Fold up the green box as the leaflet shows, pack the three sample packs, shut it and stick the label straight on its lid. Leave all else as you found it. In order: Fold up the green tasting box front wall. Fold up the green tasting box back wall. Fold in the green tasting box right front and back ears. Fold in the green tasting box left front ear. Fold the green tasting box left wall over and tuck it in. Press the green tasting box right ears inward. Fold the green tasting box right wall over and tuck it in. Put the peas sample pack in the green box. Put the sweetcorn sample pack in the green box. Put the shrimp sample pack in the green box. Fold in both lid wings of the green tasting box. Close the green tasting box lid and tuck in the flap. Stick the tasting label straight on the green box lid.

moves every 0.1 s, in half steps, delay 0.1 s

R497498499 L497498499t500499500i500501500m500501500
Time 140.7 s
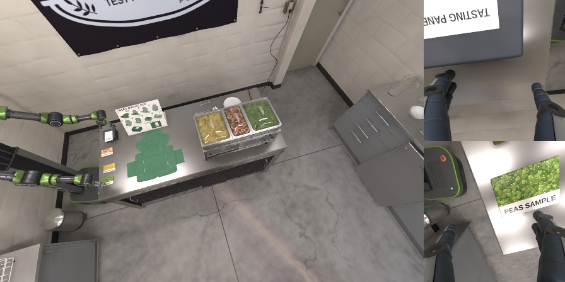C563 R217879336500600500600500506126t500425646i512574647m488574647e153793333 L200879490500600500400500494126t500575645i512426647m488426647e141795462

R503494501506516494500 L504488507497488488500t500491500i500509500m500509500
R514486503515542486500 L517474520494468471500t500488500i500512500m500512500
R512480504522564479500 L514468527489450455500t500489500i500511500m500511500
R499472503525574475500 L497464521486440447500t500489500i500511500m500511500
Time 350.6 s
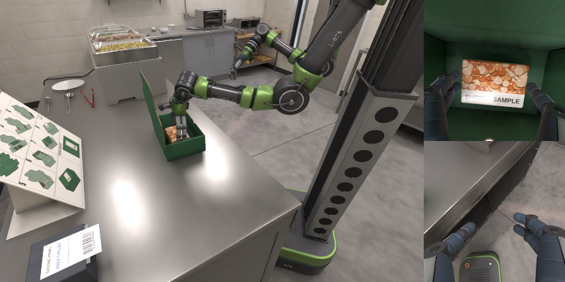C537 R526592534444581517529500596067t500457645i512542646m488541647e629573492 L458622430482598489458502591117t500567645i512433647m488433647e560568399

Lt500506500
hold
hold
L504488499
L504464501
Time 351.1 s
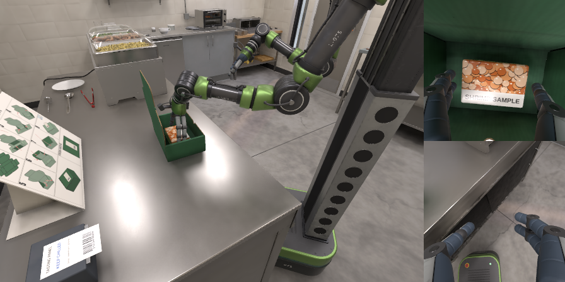C537 R526592534444581517529500596069t500456645i512543646m488543647e629573492 L458622430482598489458502591126t500575645i512426647m488426646e560568399

L506442500
L507430502
R494496500501494504500 L508430499501512508500
R475490500506482511500 L509436497503536522500
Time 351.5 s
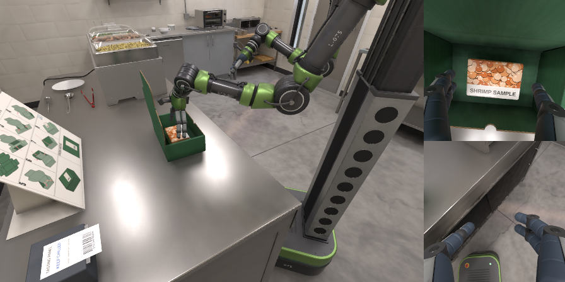C537 R526592534444581517529500596069t500456645i512543646m488543647e629573492 L459614430482598490458502591126t500575645i512426647m488426646e560568399

R458486499508470516500 L513444494506558538500
R447482499511462520500 L514446491509572547500
R442482498511460522500 L514448491509576552500
R441482499511458522500 L514448491509576554500
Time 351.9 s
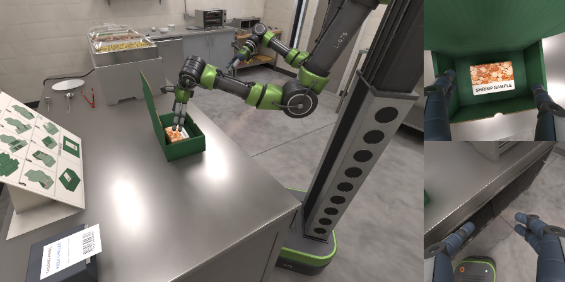C537 R519590534436576511515498599069t500456645i512543646m488543647e624573496 L460604429464593500484494599126t500575645i512426647m488426646e567570396

R441482499511458522500 L518450492508576554500
R441480501512460523500 L523452494508576556500
R441480501510460524500 L528454497507574559500
R443480500510460524500 L534454499506572561500
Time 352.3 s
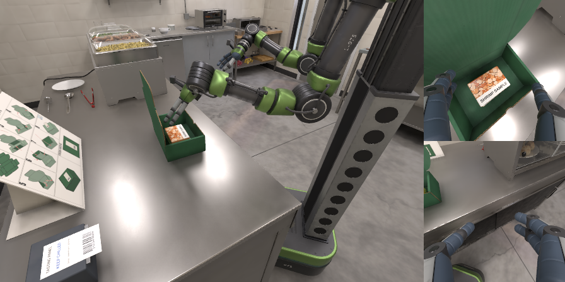C537 R509587533425566499492492599069t500456645i512543646m488543647e616573502 L462595429442577525531492595126t500575645i512426647m488426646e574572392

R443480500511460522500 L539454502506570563500
R443480500511460522500 L543456503506568563500
R445482499511462520500 L540458501505564559500
R451484499508466518500 L539462502506558555500
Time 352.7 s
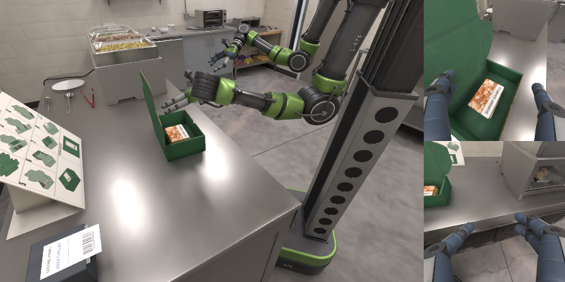C537 R499584533419557485471483594069t500456645i512543646m488543647e606571509 L468587430435553554567507574126t500575645i512426647m488426646e578572390

R462486500507474515500 L530468503504546543500
R478490499505484509500 L520480502503528527500
hold
R502498499501498502500
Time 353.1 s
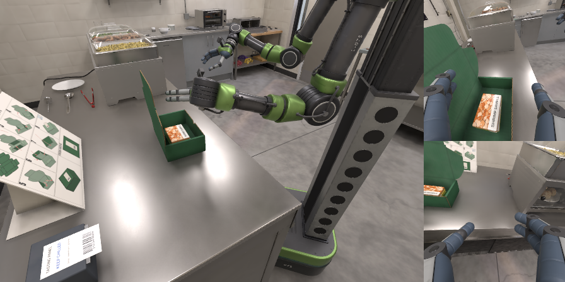C537 R491581533418550473457476587069t500456645i512543646m488543647e599568514 L473582431441535573581526553126t500575645i512426647m488426646e577572389

hold
hold
hold
B501497505
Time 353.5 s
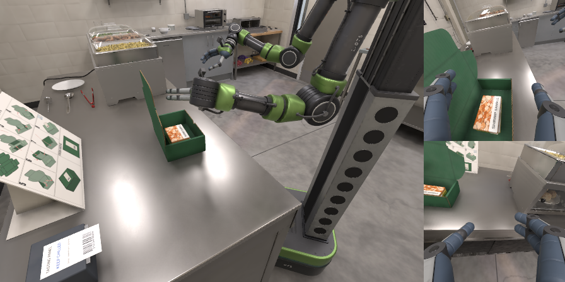C537 R491581533417549473456475587069t500456645i512543646m488543647e598568514 L474581431441534574581527552126t500575645i512426647m488426646e577572389

B503491516
B505483528
R501500504 B507476539
B509470549
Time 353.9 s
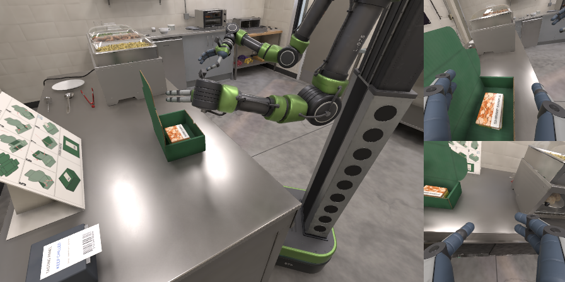C537 R487581529419550469453475584069t500456645i512543646m488543647e595568517 L474581427438534571579527556126t500575645i512426647m488426646e579572391

B510465558
B512461565
B514458571
B515456575
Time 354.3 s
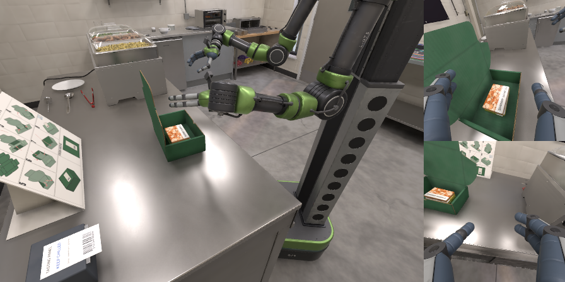C537 R473581521425549456439475575069t500456645i512543646m488543647e581568526 L478581417427534559568527568126t500575645i512426647m488426646e587572399

B515455577
B515455577
B515456574
B514458570
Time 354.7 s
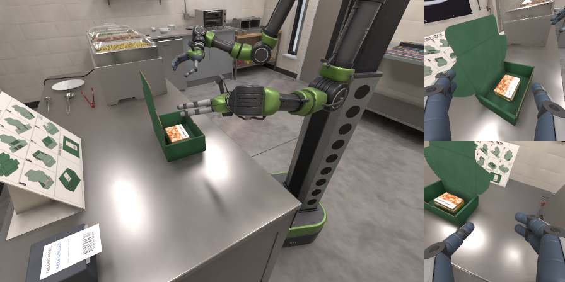C537 R456581503438550440423475559069t500456645i512543646m488543647e561568534 L485581404415534541550527582126t500575645i512426647m488426646e596572412

B512462565
B510467558
B509472548
B507477537
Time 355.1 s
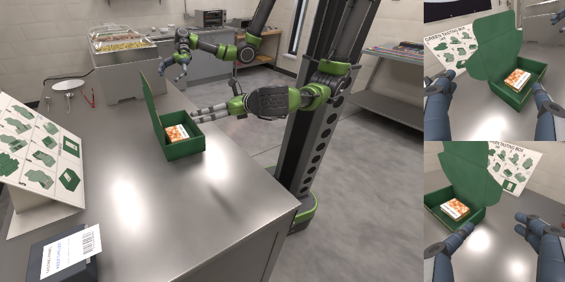C537 R446582488449549429414475544069t500456645i512543646m488543647e542568536 L492581396409534525535527590126t500575645i512426647m488426646e601572424

B504484526
B502492515
hold
hold
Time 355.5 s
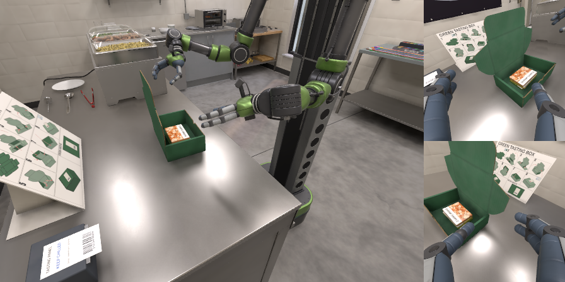C537 R441582478457549424410475535069t500456645i512543646m488543647e534568537 L497581391407534515525527593126t500575645i512426647m488426646e602572430

hold
L502500499
hold
hold
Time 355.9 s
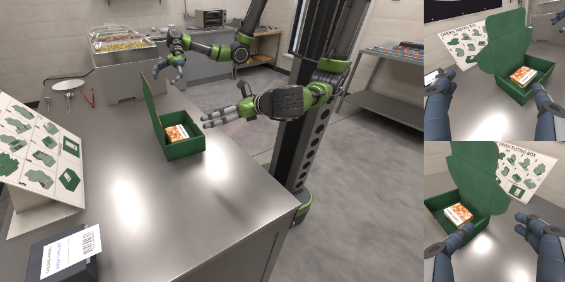C537 R442581477457550424410475535069t500456645i512543646m488543647e534568536 L498581390407534515525527593126t500575645i512426647m488426646e602572430

hold
hold
hold
R482490477505500490500t500504500i500496500m500497500 L460490494504502486500t500496500i500503500m500504500
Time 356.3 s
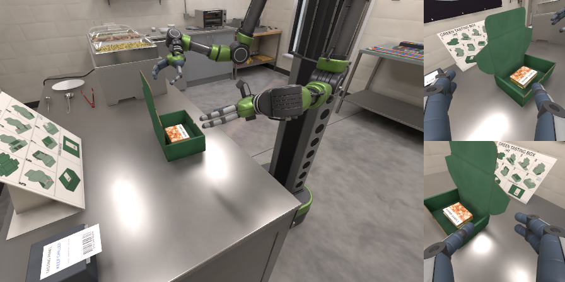C537 R442581478457549424410475535069t500456645i512543646m488543647e534568536 L497581391407534515525527593126t500575645i512426647m488426646e602572430

R460484456508500480500t500512500i500488500m500488500 L414484489507504470500t500487500i500512500m500512500
R443478437512498473500t500512500i500488500 L377476486508504460500m500512500
R437478432513498470500t500512500i500488500m500488500 L367476485508504455500t500488500i500511500m500511500
R439476430515500470500t500511500i500488500m500488500 L367474485508504455500t500488500i500511500m500511500
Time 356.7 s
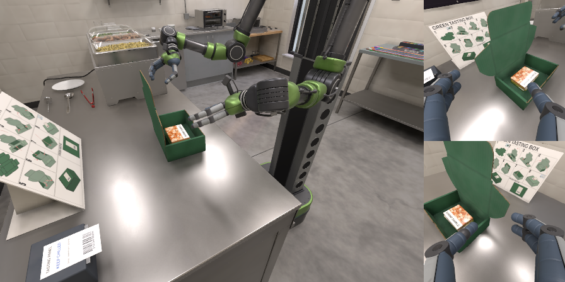C537 R437580472462556426408482534053t500465645i512535646m488535647e525565533 L487580389412545518530520593112t500565646i512436647m488436647e591569421

R444474434516502472500t500506499i500496499m500495499 L374472487509504457500t500488500i500511500m500511500
R451474441515502474500t500502500i500498500m500497500 L386470492508502460500t500488500i500511500m500511500
R460474448511500477500t500503499i500498499m500497499 L401472495507502464500t500488500i500511500m500511500
R474482466508500485500t500512497i500491498m500490498 L435480496504500475500t500488500i500511500m500511500
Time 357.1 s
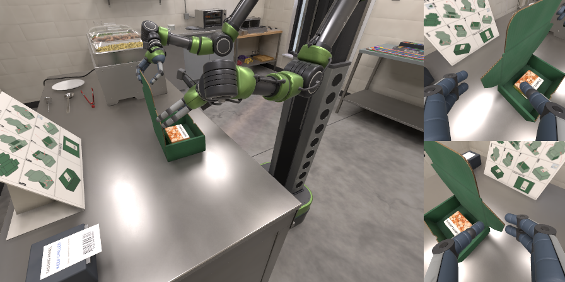C537 R427576461473568432406495533035t500474645i512527646m488526646e508554526 L464577386427565523535507593087t500552646i512448647m488448647e568556408

R488490483t500501500i500500501m500499500 L468488498502500487500t500488500i500511500m500512500
Rt500508498i500494499m500494499 Lt500488500i500511500m500512500
Rt500496502i500501501m500503501 L503496501t500488500i500512500m500512500
Ri500500501 Lt500488500i500512500m500512500
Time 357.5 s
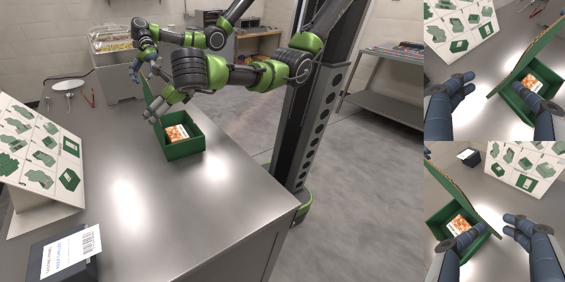C537 R423575456478572434406501533026t500479644i512523646m488521646e502548522 L456574386435572525536501593060t500538646i512460647m488461647e557547404

Lt500490500i500512500m500512500
Lt500495500i500506500m500506500
Rt500499500 Lt500496500i500506500m500506500
Lt500497499i500503499m500502499
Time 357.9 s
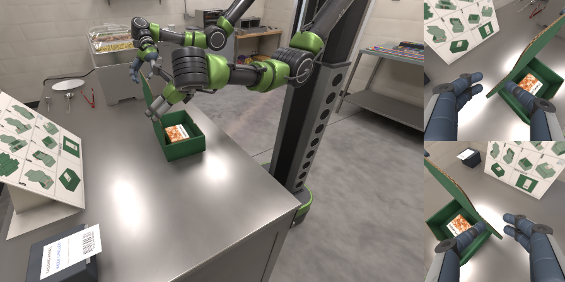C537 R423575456477572434406500533029t500477645i512523647m488523646e502548522 L456574386435572524536501593035t500526646i512473647m488474647e558547404

L503500501t500493498i500505498m500505498
Lt500499500i500502500m500501500
hold
Lt500503501
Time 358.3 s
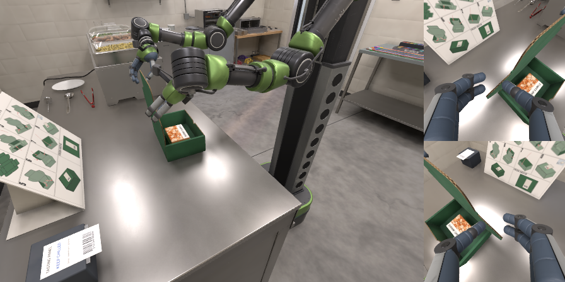C537 R423575456477572434406500533029t500476645i512523647m488523646e502548522 L456575386435572524536501593027t500522645i512477646m488477646e558547404

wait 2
R505508496 L500508506
R508520493 L499520511
R509530491 L500530513
R509534489 L498534513500498500500
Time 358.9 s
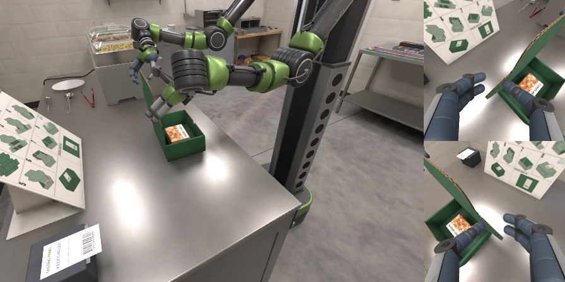C537 R423575456477572434406500533029t500476645i512523647m488523646e502548522 L456576386435572524536501593030t500524645i512477647m488477647e558548404

R508534487 L498534513
R509532489499502498500 L498532513504496499500
R506524494496514487500 L501524508513486496500
R504516499492528475500 L501516504527472491500
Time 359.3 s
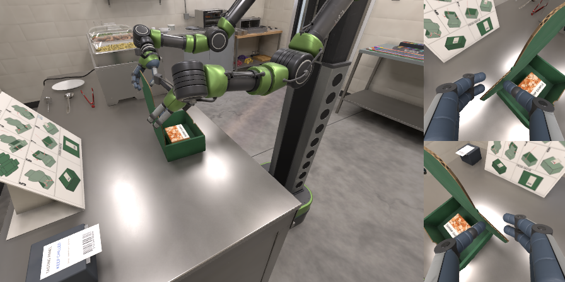C537 R425582453478572434406501533029t500476645i512523647m488523646e503549522 L455582388435572524535500594030t500524645i512477647m488477647e558549406

R501510504489538466500 L504510499534462487500
R502508506488542464500 L506508498537458485500
R506504504488544464500 L508504499535456486500
R512504504491546465500 L512504504533454485500
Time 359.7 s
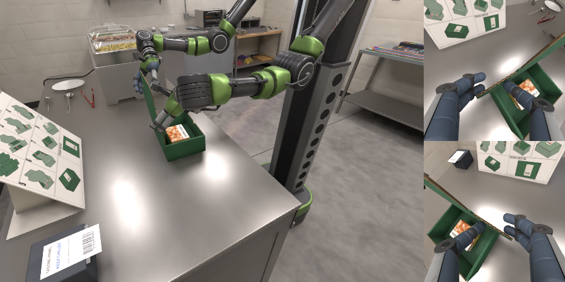C537 R424585453477572435415518549030t500476645i512523647m488523646e506551523 L455585389435572524517483597030t500524645i512477647m488477647e561551406

R516504505491548467500 L513504508531452485500
R520502504492550469500m500499500 L515504514528450484500m500501500
R522502501492550469500 L516502516529448486500
R523502499492550469500m500498500 L514502516529448486500
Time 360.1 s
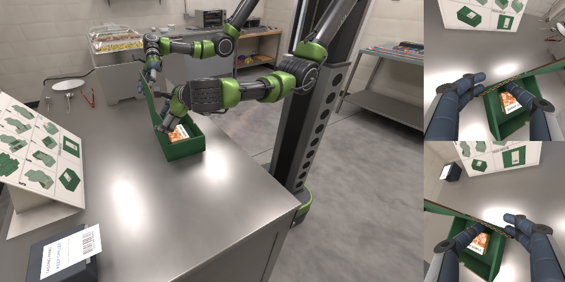C537 R426585454474574438437536569031t500475645i512523647m488525647e513557525 L457586389436574520488465593032t500525646i512477647m488475647e567557410

R522504497492552471500m500497500 L513504519527448487500m500503499
R522504495492552471500 L509504520527448487500
R521502493493552473500m500496500 L509502520526448489500m500504499
R520502491491552473500m500496500 L507502521527446491500t500498500
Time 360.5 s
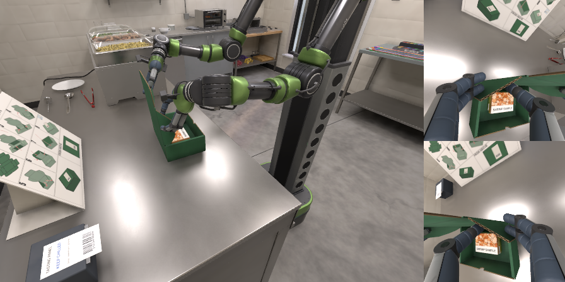C537 R429586454470576443467547581031t500475645i512523647m488525647e522563527 L459586392437577513458453578032t500525646i512477647m488475647e574562417

R520502489490554476500m500495500 L505502522527446491500m500504499
R520502489490554476500t500502500m500495499 L503502522525446492500m500504499
R519502487488554477500 L501502521525446494500m500504499
R517502488487554479500 L501504521524446496500
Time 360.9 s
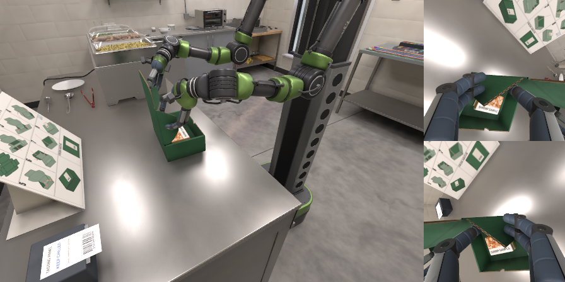C537 R432586453465579449500554584031t500475645i512523647m488523647e531567527 L460587395439579505435446553032t500525646i512477647m488476646e580566423

R522504489482554485500t500502500 L506504523522446503500
R529506492479550494500m500497499 L513508527519448513500t500497499m500504500
R539512502476536510500t500503500 L526512527506464525500
R544516513475518527500 L539518527495482535500t500496499
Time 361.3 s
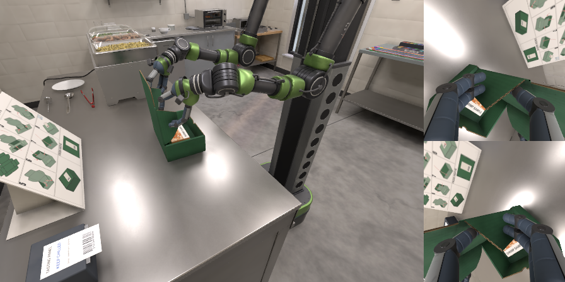C537 R435587451458578454530560574031t500474646i512523647m488522647e540569528 L460587398438578497423440524032t500526646i512477647m488477646e587569430

R549524520478506537500 L546524523486494540500t500495499
R547528522479502539500t500504499 L549528520484498541500
R543532522481502538500 L546532518484498539500
R539536521482502535500m500498499 L543536515485498537500m500503499
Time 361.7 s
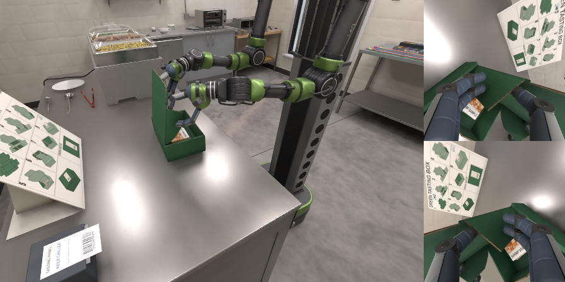C537 R443590453443563448523574563030t500475646i512523647m488523647e554573535 L466590403423563489436426522031t500525646i512477647m488477647e601573436

R537540522482500535500 L539540516485498537500t500495499
R536542520480500536500 L539544515484498539500m500502499
R534546520479500539500 L536546513484498539500
R530546520478502541500t500503499 L535548509482498542500
